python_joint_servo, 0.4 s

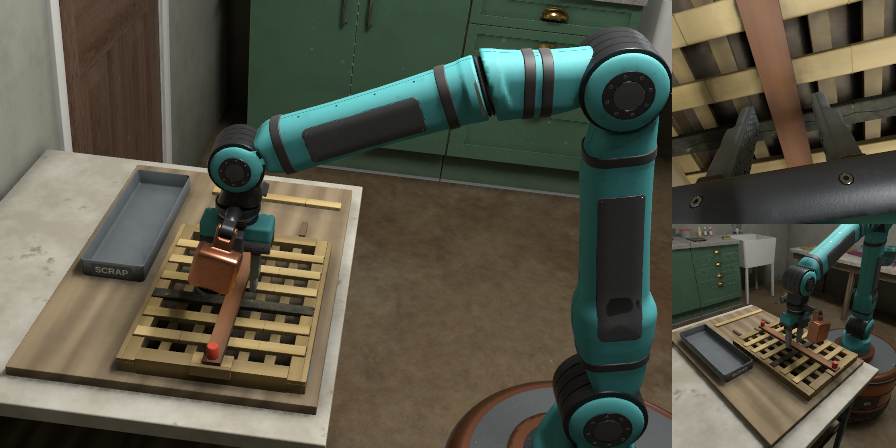R joints 2 7 107 0 66 -87, 698 -25 820, 0 0 -100, -100 8 0, 46. Camera 585 1082 1621, -3 -85 -52, -100 -1 8
arm.servo_j([0.037, 0.117, 1.867, -0.004, 1.153, -1.525])
arm.gripper.move(0.046)

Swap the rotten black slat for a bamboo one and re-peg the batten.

arm.servo_j([0.038, 0.123, 1.879, -0.004, 1.135, -1.526])
